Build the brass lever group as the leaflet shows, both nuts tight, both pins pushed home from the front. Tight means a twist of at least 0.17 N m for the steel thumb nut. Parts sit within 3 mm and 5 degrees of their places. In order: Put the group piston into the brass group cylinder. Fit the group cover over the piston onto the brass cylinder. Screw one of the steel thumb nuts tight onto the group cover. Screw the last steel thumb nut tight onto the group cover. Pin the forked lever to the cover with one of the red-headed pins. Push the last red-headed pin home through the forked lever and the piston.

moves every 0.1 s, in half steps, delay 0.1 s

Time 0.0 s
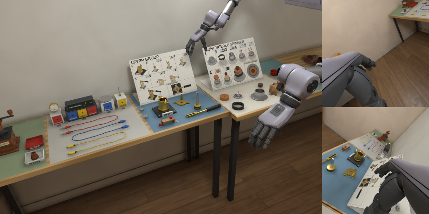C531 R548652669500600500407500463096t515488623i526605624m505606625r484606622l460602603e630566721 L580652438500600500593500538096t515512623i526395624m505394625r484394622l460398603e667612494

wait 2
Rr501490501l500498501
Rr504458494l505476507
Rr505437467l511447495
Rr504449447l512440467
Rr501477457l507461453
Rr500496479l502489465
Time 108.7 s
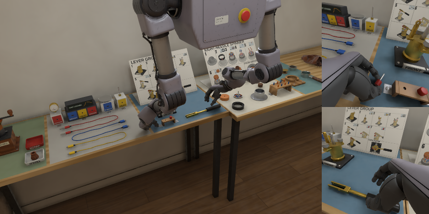C531 R557707601454587481463500593040t515519624i523575625m505574625r489540566l473538559e606625520 L474719566549578540577483439005t514469624i521442625m505456565r488459557l473461552e500626478

L487508498500486500500
L495510498m500499499r500499499l500499499
L498508501
Lt502489497i499510496
Lt501496499i500503499
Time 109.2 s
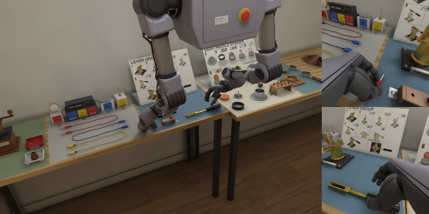C531 R557707601454587481463500593040t515519624i523575625m505574625r489540566l473538559e606625520 L471720566545577544582483445006t514469624i521442625m505455562r488457555l472460551e500626479

Lt500499500i500499500m500501501r500501501l500501501
Lt501500500i500498501
Li500498500
Lt500500499i500497500
Lt500501499i500494500
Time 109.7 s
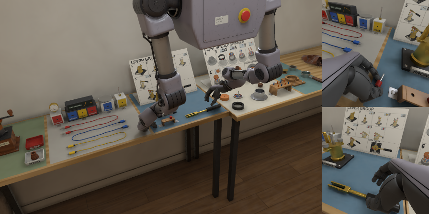C531 R557707601454587481463500593040t515519624i523575625m505574625r489540566l473538559e606625520 L471720566545577544582483446008t514472624i521442625m505456563r488458556l473461552e500626479

Lt500504500i501490501m500500503r500501503l500501502
Lt501505500i501488501m500500506r500501505l500501505
Lt501503500i501488501m500500506r500502506
Lt501500500i501489501m500500506r500501506l500500505
Lt500498500i501491502m500500505
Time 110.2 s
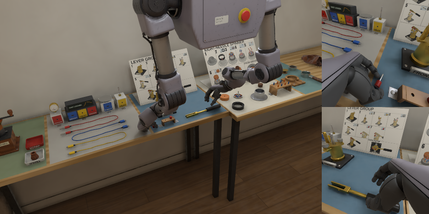C531 R557707601454587481463500593040t515519624i523575625m505574625r489540566l473538559e606625520 L471720566545577544582483445016t515476624i522434624m505456569r489460562l473462556e500626479

Lm500500504r500500503
Ll500500501
L500498500t500499500i501495501
L500482500499502503500i500497501
L500468500498508505500t500495499i499505499m500500499r500500499
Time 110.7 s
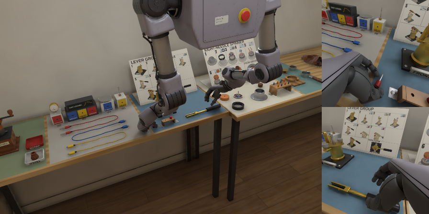C531 R557707601454587481463500593040t515519624i523575625m505574625r489540566l473538559e606625520 L471720566545578544582483445016t515474624i523429626m505457574r489460566l473462559e501626479

L501472502498530517500t501489498i499513497m500500497r500500497l500500498
L498482505495554530500t501484496i498517495
L499486507495572537500t500504501i500498501m500500502r500500502l500500501
L501486506494578539500m500500503r500500503
L502488504494580544500
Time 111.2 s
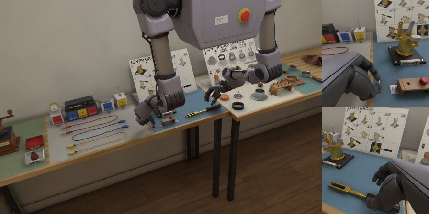C531 R557707601454587481463500593040t515519624i523575625m505574625r489540566l473538559e606625520 L471714566540589523555497416003t516466623i522440624m505457573r489460565l473462558e499626476

L504488503496578543500
L504490503502582542500
L503490501510580540500
L504492498515580537500
L503492496520580537500
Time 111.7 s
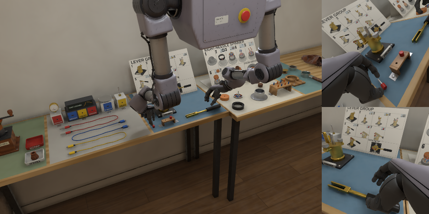C531 R557707601454587481463500593040t515519624i523575625m505574625r489540566l473538559e606625520 L471712566510599506484507402014t515474624i522434625m505456574r489460566l473462560e496627479

L501492497523580535500
L502494495524580533500
L500494496519572528500
L500494496518562525500
L501496497514544518500
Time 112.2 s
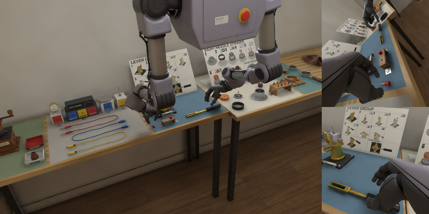C531 R557707601454587481463500593040t515519624i523575625m505574625r489540566l473538559e606625520 L470710566490596525422508438014t515474624i522434625m505456574r489460566l473462560e490627480

L499498498509530513500
hold
L500500500501504502500
hold
hold
R500514500 L504512503500502500500
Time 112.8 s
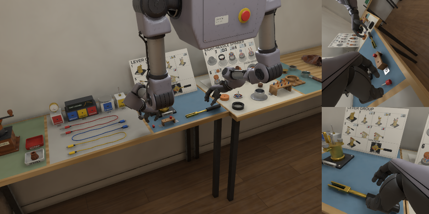C531 R557707601454587481463500593040t515519624i523575625m505574625r489540566l473538559e606625520 L470709566488594533411505454014t515474624i522434625m505456574r489460566l473462560e489627480

R501530502t500502500i500498500m500499500 L509526504
R501538502t500505500i500495500m500495500 L510534506500502500500
R501538502 L509536504500502500500t500499500i500501500
R500536500i500495500m500495500 L506530503t500495500i500504500
R499528503t500503500i500495500m500495500 L503524501
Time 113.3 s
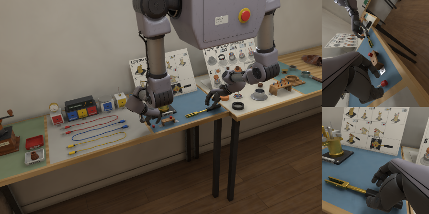C531 R557714601454587481463500593033t515523624i523571625m505571625r489540566l473538559e604626524 L472716567489594533411505455014t515474624i522434625m505456574r489460566l473462560e488627485

R500516500t500503500i500495500m500495500 L500514500t500496500i500504500
Ri500495500m500495500 Lt500496500i500504500
Rt500503500i500495500m500495500 Li500504500
Rt500503500i500495500m500495500 Lt500496500i500505500
Rt500504500i500495500m500495500 Lt500496500i500505500
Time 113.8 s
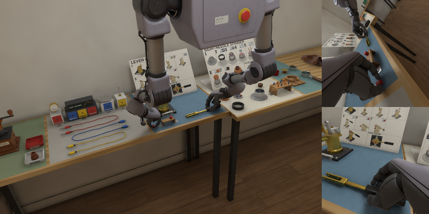C531 R557718601454587481463500593022t515526624i522563625m505564625r489540566l473538559e602626527 L473719567489594533411505455004t515467624i522440625m505456574r489460566l473462560e487627487

Rt500501500i500499500m500499500 Lt500498500i500501500
Rt501513497i500495498m500495497r500500499l500500499 Lt500495498i499506497m500500499r500500499l500500499
Rt502525491i499489495m500490494r500500497l500500497 Lt501489496i499512495m500500497r500500497l500500497
Rt503533487i499485494m500485493 Lt502484494i499516493
Rt503531488r500500497 Lm500500497r500500497
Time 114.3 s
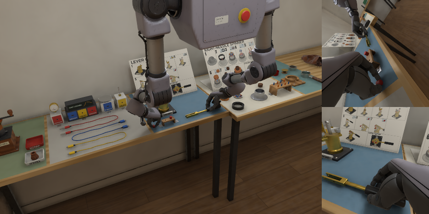C531 R557718601454587481463500593018t515528624i522561625m505561625r489540565l473538558e602626527 L472719567489594533411505455001t514465624i521443625m505456573r489460565l473462558e487627487

R501496502i499484494m500484493r500500497l500500498 L500496500t503484495m500500497r500500497l500500498
R500482500l500500498 L501484502501500497500t504485495m500500497l500500498
R500464500r500500497l500500498 L502468504501500493500m500500497r500500497l500500498
R498444501r500501497l500501498 L500456513505496479500i499515494m500500497r500500497l500500498
R491430505501500502500 L500450525511492465500
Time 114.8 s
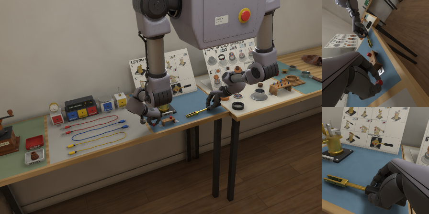C531 R557714601454587481462500593017t515529624i522560625m505561625r489540560l473538554e604626524 L473716567491594533411507455000t514464624i521444625m505456568r489460561l473462555e488627485

R476426510503500505500t504531487r500501498l500501498 L500442534513488452500m500500497r500499497l500499498
R459432517506500508500 L502440538515486447500
R437436526508498511500 L503438539516486444500
R420440533509498513500i499486495r500501499l500501499 L502438538517488446500m500499498r500499499l500499498
R412440539512498514500 L502446533515488451500
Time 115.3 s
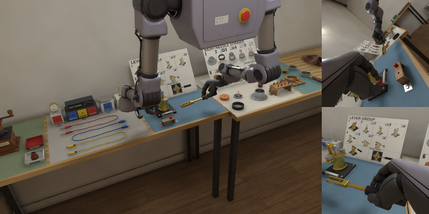C531 R549696605450585485462495592016t515529624i522559625m505561625r488541557l473539552e602626518 L475700576524586545427547450000t514464624i521444625m505456565r488459557l473461553e476626486

R413442537512498514500 L502456526512490458500
R413442537512500514500 L502466521508492469500
R413444537510500515500 L501476515507496478500
R424452531509498513500 L502490508503498489500
R437466526508498511500 L501498502
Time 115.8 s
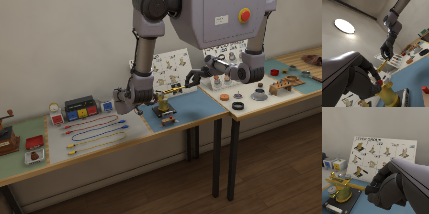C531 R525681615440580493463480591016t515529624i522560625m505561625r488542556l472540551e586627522 L476689583547569555452572451000t514464624i521444625m505455563r488458556l472460551e469624490

R459492517506500508500 L502500499
R481516508 Lt505485495r500499500l500499500
R495518503
hold
hold
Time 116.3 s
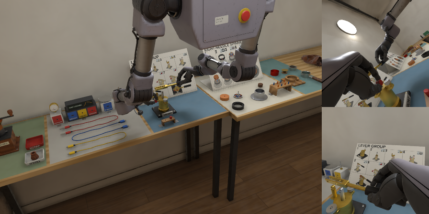C531 R515679619436577496463474589016t515529624i522560625m505561625r488542556l472540551e579626526 L476688583547568556453573451000t514464624i521444625m505455563r488457556l472460551e468624490

hold
R503508501501500502500
R503518501501498502500
R501522502
R499520503501498502500
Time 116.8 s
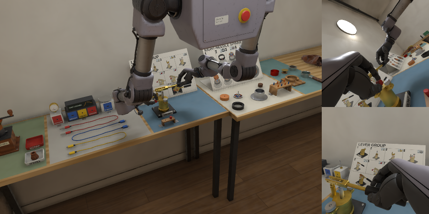C531 R515682619436577496463474589016t515529624i522560625m505561625r488542556l472540551e580626527 L476688583547568556453573451000t515464624i521444625m505455563r488457556l472459551e468624490

R498514501501498502500
R500508500
R499504503
R498502505
R497500508497500499500
